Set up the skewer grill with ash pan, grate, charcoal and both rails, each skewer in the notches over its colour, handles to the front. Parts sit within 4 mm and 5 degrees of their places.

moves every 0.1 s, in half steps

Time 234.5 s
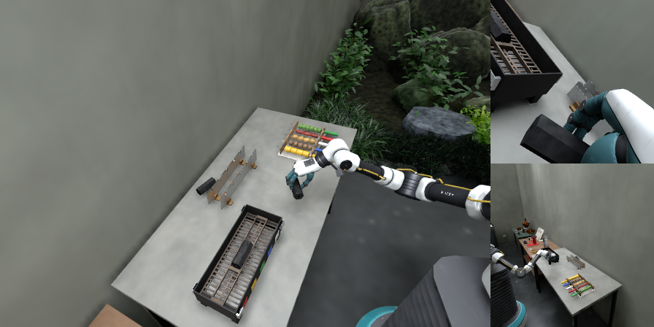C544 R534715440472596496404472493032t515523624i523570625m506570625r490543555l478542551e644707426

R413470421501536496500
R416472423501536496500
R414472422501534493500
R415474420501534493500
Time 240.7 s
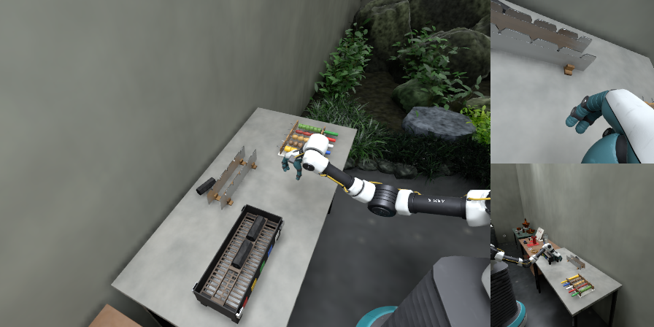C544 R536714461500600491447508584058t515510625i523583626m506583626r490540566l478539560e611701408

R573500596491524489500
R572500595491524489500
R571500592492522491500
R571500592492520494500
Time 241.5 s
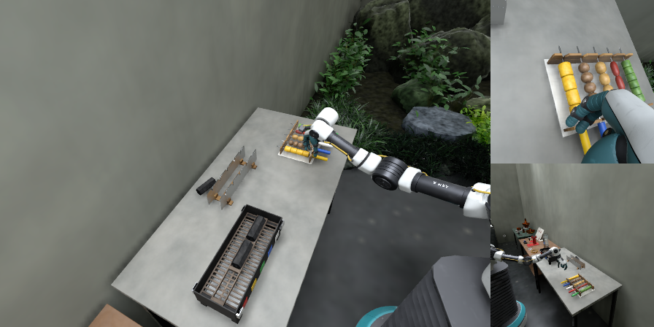C544 R562716496506597478472523593058t515510625i523583626m506583626r490540566l478539560e617684424

R514496512500502500500
hold
hold
hold
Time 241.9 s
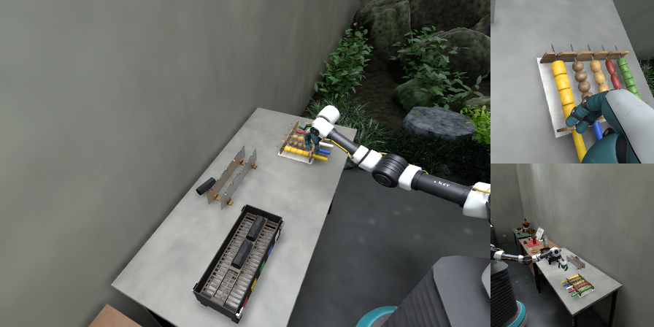C544 R563716498506597478473523593058t515510625i523583626m506583626r490540566l478539560e617682424

hold
hold
R505496494
hold
R505494497
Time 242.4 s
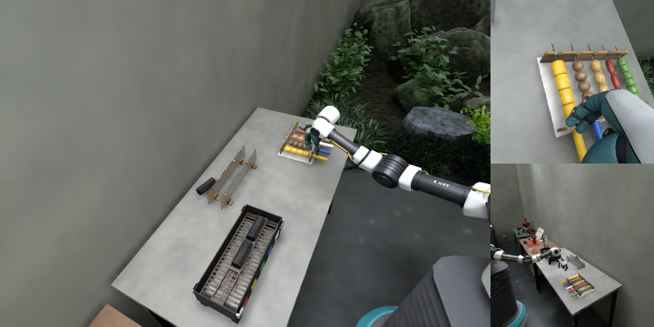C544 R564716498506597478473523593058t515510625i523583626m506583626r490540566l478539560e617683425

hold
hold
hold
B502498502
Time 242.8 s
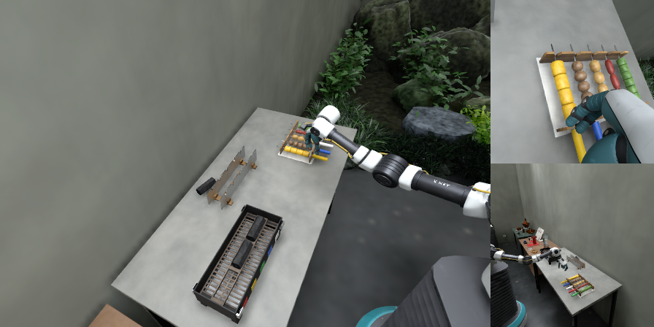C544 R564716498506597478473523593058t515510625i523583626m506583626r490540566l478539560e617682425

B506492510
B513483520
B521474532
B529466541
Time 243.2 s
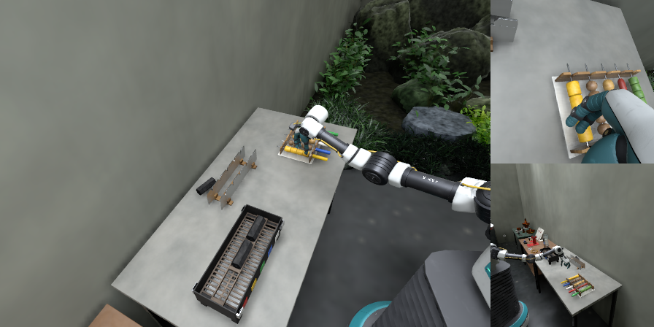C544 R547715499507597479466523591058t515510625i523583626m506583626r490540566l478539560e607682428

B535459549
B539454556
B542451561
R500496494 B544449563
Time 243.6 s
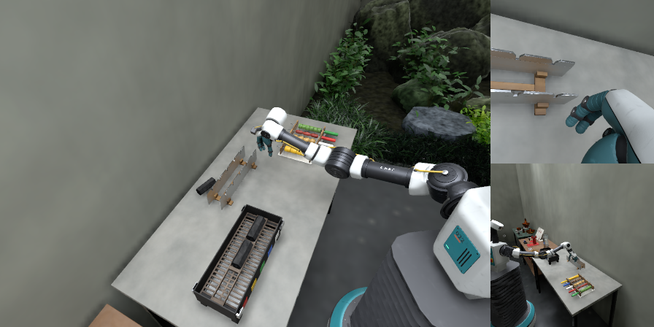C544 R502716498511597480452523584058t515510625i523583626m506583626r490540566l478539560e576682438

B544449563
B543450563
B541453560
B537457554
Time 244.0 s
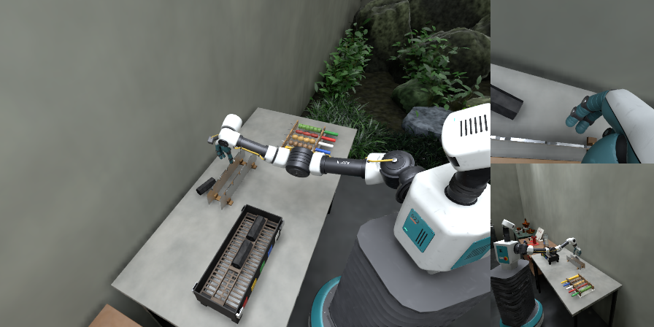C544 R456716488515597482437523574058t515510625i523583626m506583626r490540566l478539560e539683441

B532462547
B526468539
B519477528
B512486517
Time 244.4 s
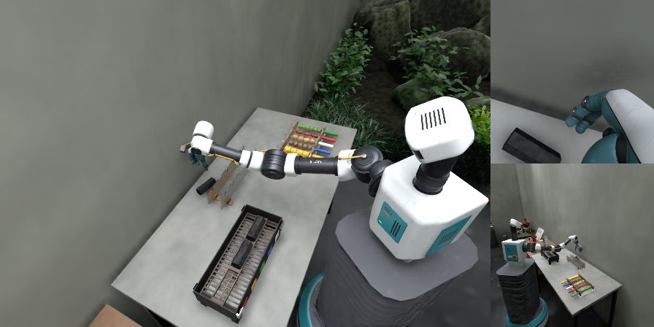C544 R431716478517597484430523567058t515510625i523583626m506583626r490540566l478539560e516683441

hold
R511494496
hold
hold
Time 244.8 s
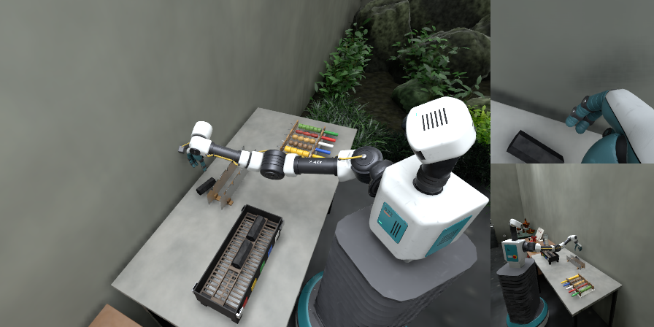C544 R431715477516597484429522567058t515510625i523583626m506583626r490540566l478539560e514683441

hold
hold
hold
hold
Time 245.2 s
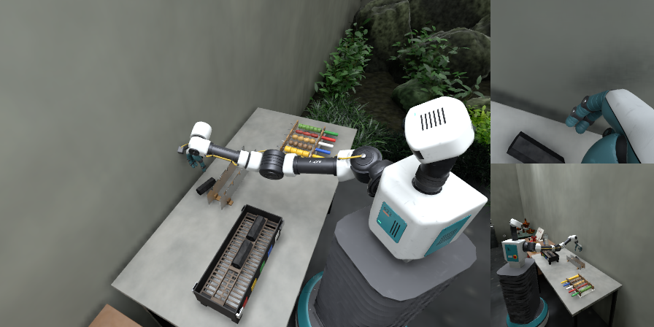C544 R430716477516597484430523567058t515510625i523583626m506583626r490540566l478539560e513683440

hold
hold
hold
R506516498
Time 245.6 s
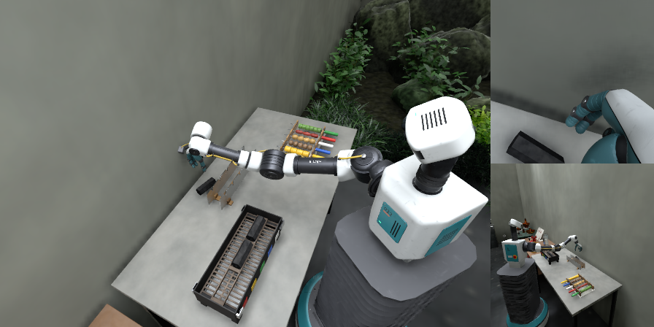C544 R430716477516597484430523567058t515510625i523583626m506583626r490540566l478539560e513683441

R505538496
R507562495
R505570496
R505566496500498500500
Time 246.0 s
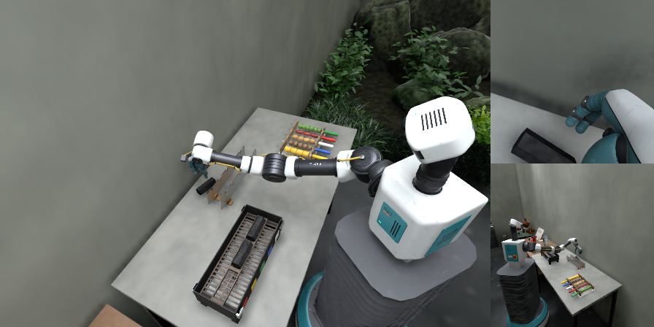C544 R430729477516597484429523567058t515510625i523583626m506583626r490540566l478539560e515688441

R505550496
R506526498
hold
R506496498
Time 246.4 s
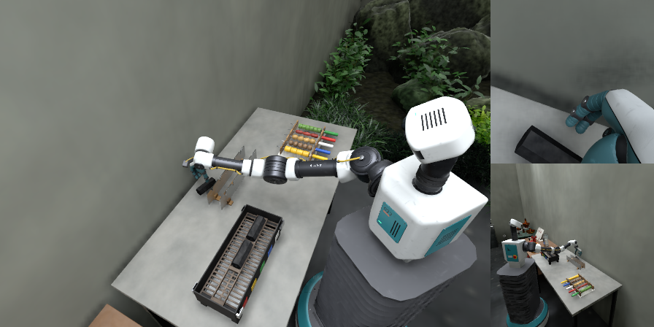C544 R430734477517597484429523566058t515510625i523583626m506583626r490540566l478539560e516690440

hold
hold
R508514504503500501500t500505500i500495500m500495500
R512532509
R512548504t499500500i501500500m500499500
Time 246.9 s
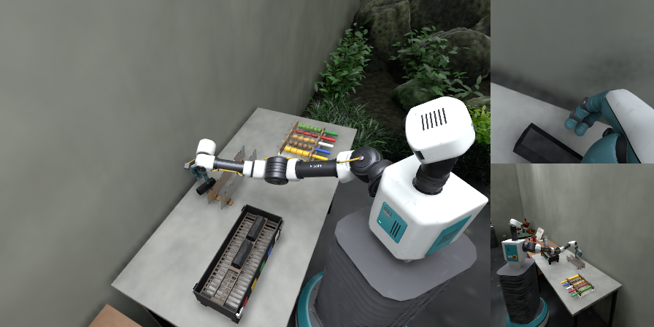C544 R431739478516598485429522567050t515514625i523579626m506579626r490540566l478539560e517692441

R512548498t500505499i500498499m500497499
R512542492t500502500i500499500m500499500
R512530492t500505500i500496500m500497500
R509514495t500499500i500500501m501500500
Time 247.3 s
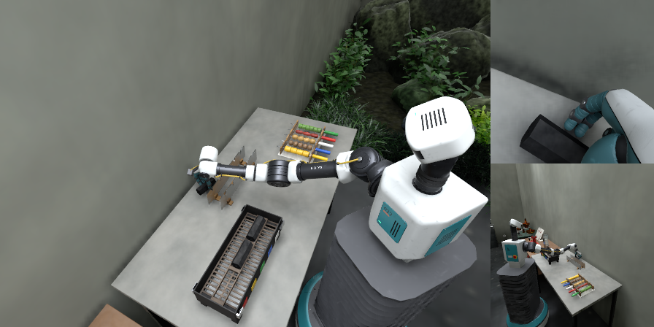C544 R433747477516598485429522567045t515517624i524577625m506577625r490540566l478539560e519696441

Rt500499500i500501500m500501500
Rm500501500
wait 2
Rt500505500i500495500m500495500
hold
